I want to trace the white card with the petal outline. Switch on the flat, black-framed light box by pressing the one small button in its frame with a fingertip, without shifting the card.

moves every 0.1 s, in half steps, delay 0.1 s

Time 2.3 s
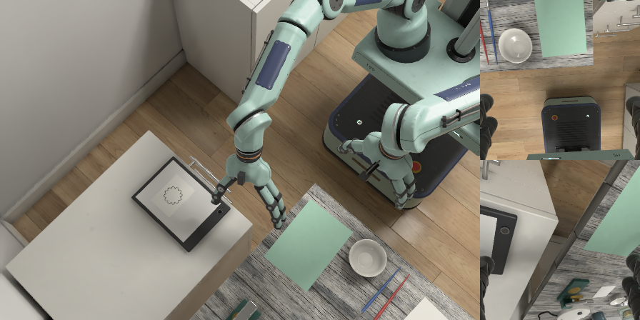C571 R504855336498585447591479464152t500408677i515590678m485590678e548788450 L577810345500600500428500569152t500592677i515409678m485409678e655763382

R500502500497500501500
hold
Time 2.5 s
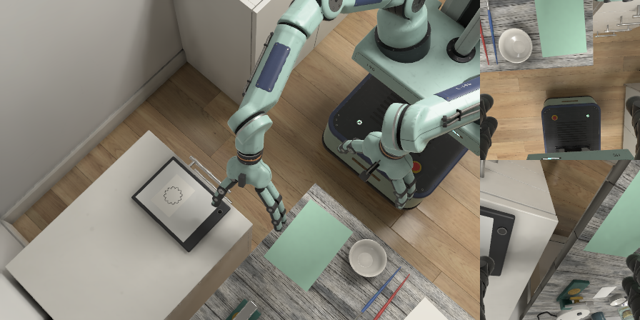C571 R504856335498584446591479464152t500408677i515590678m485590678e548788450 L577810345500600500428500569152t500592677i515409678m485409678e654763382

hold
R501504498
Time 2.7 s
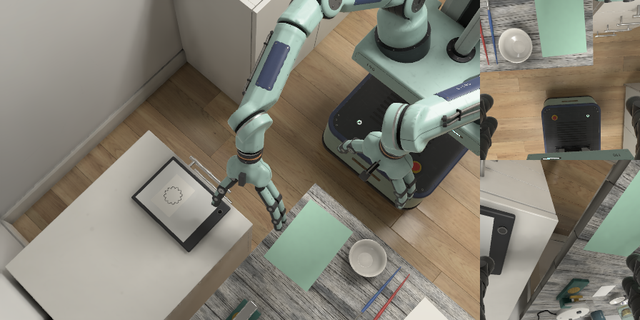C571 R504856335498584446591479464152t500408677i515590678m485590678e548788450 L577810345500600500428500569152t500592677i515409678m485409678e654763382

R506520494
R512538490
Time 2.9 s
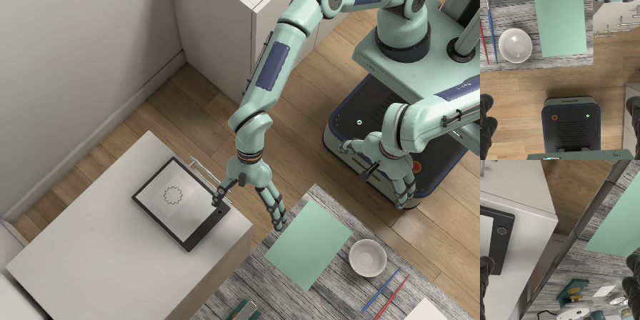C571 R504856335498584446591479464152t500408677i515590678m485590678e548788450 L577810345500600500428500569152t500592677i515409678m485409678e654763382

R514550487
R513552489
